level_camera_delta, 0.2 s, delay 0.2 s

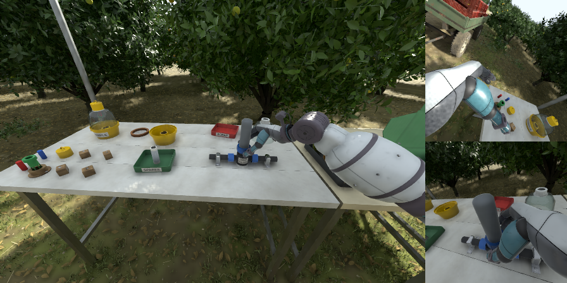R 140 340 530, -67 75 2, 3 -1 100, 67, tips 22 14 153, 34 101 155, 9 101 155. L -600 124 263, -13 45 88, 97 -14 22, 119, tips 21 13 152, 30 -130 154, 6 -130 154. Base. Head -1 30. Camera 421, 0 51 86, 100 0 0

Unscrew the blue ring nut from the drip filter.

R498500498501568501489t500507500i500493500m500493500 L500500500500500500500 B500500500 E501500
